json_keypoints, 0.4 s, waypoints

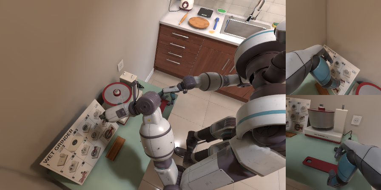R 397 -169 49, 5 41 -91, 99 -11 0, 32, tips 23 22 137, 24 95 139, 8 54 93. L 636 213 364, 49 -30 -82, -55 -84 -2, 45, tips 21 -13 153, 21 -103 155, 9 -54 93. Base. Camera 384 512 1030, 16 -56 -81, -94 -34 4
{"right": {"points": [390.4, -218.8, 158.6, 370.5, -166.5, 49.3, 422.6, -172.4, 49.5], "thumb": [23.4, 21.5, 136.7], "index": [23.6, 94.6, 138.8], "middle": [8.3, 54.2, 93.2]}, "left": {"points": [577.1, 248.9, 462.4, 618.2, 186.0, 363.3, 653.7, 240.1, 364.8], "thumb": [21.4, -13.4, 153.3], "index": [21.1, -102.6, 154.9], "middle": [8.7, -54.4, 92.7]}, "base": [0.0, 0.0, 0.000]}

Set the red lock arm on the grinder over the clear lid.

{"right": {"points": [393.1, -185.1, 128.3, 373.1, -132.9, 18.9, 425.4, -138.8, 19.2], "thumb": [23.3, 21.3, 136.7], "index": [23.3, 94.5, 138.7], "middle": [8.3, 54.2, 93.4]}, "left": {"points": [577.0, 248.8, 462.4, 618.1, 186.0, 363.4, 653.4, 239.8, 364.9], "thumb": [21.5, -13.1, 153.3], "index": [22.0, -102.1, 154.9], "middle": [8.7, -54.4, 92.9]}, "base": [-0.1, 0.1, 0.000]}
